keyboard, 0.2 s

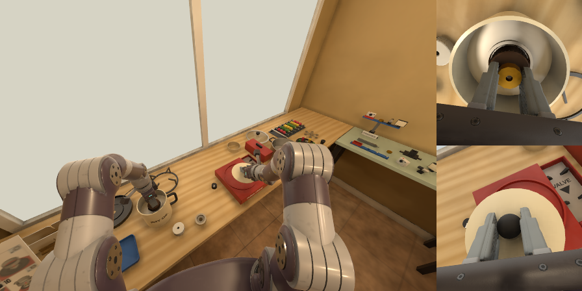R 146 595 531, -25 64 72, 94 0 33, 31. L -328 674 383, 0 100 -1, -70 1 71, 30. Base. Camera 809, 0 63 77, 100 0 0

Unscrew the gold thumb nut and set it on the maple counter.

R> x31 L> q25 x29
